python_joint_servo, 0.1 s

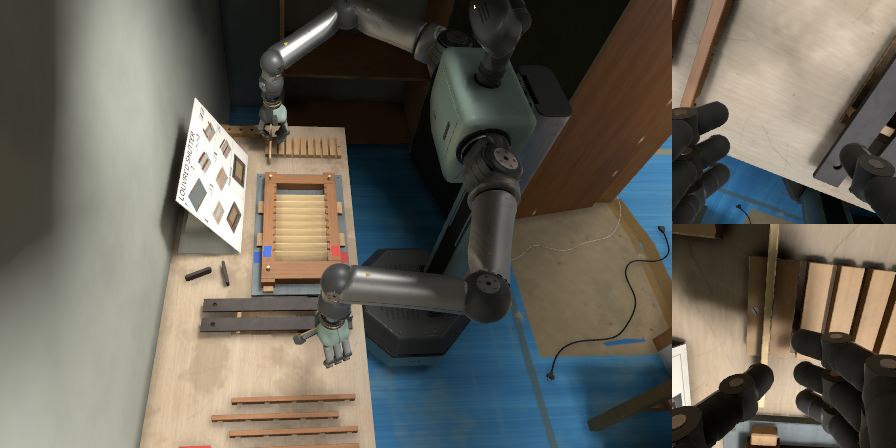R joints 94 37 -114 77 -70 8 -59, 596 -291 81, -2 0 -100, -98 -17 2, 12, tips 0 -16 145, 23 14 147, 0 14 147, -23 14 147. L joints 106 76 -115 97 -80 3 -138, 454 505 135, 0 -1 -100, 36 -93 0, 72, tips 0 46 145, 23 -44 147, 0 -44 146, -23 -44 147. Torso joints 769. Base. Camera 565 969 1289, -11 -58 -81, -99 7 9
right.servo_j([1.639, 0.647, -1.988, 1.351, -1.229, 0.147, -1.030])
right.gripper.move(0.012)
right.move_thumb(0.000, -0.016, 0.145)
right.move_index(0.023, 0.014, 0.147)
right.move_middle(0.000, 0.014, 0.147)
right.move_ring(-0.023, 0.014, 0.147)
left.servo_j([1.851, 1.333, -2.011, 1.697, -1.394, 0.049, -2.415])
left.gripper.move(0.072)
left.move_thumb(0.000, 0.046, 0.145)
left.move_index(0.023, -0.044, 0.147)
left.move_middle(0.000, -0.044, 0.146)
left.move_ring(-0.023, -0.044, 0.147)
torso.move(0.769)
base.move(0.000, 0.000, 0.000)

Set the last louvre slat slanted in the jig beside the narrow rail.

right.servo_j([1.599, 0.589, -1.997, 1.169, -1.269, 0.220, -0.992])
right.gripper.move(0.013)
right.move_thumb(0.000, -0.015, 0.145)
right.move_index(0.023, 0.015, 0.146)
right.move_middle(0.000, 0.013, 0.147)
left.servo_j([1.851, 1.334, -2.011, 1.698, -1.395, 0.049, -2.416])
left.move_thumb(0.000, 0.047, 0.145)
left.move_index(0.023, -0.045, 0.147)
left.move_middle(0.000, -0.044, 0.147)
left.move_ring(-0.023, -0.045, 0.147)
